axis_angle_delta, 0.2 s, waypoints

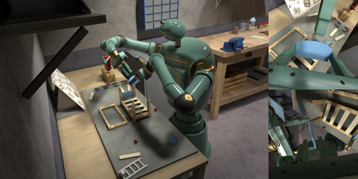R 458 -33 276, -35 61 -71, 35 -62 -70, 27. L 433 13 240, 36 -62 -70, -87 -50 0, 91. Base. Camera 852 991 763, -33 -81 -48, -91 41 -7

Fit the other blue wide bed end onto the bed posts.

right position: -0.2 0.7 -0.6; rotation: 0.92 -0.39 0.00 0.2
left position: 0.0 0.0 0.0; gripper: 8.1
base: 0.0 0.0 0.0
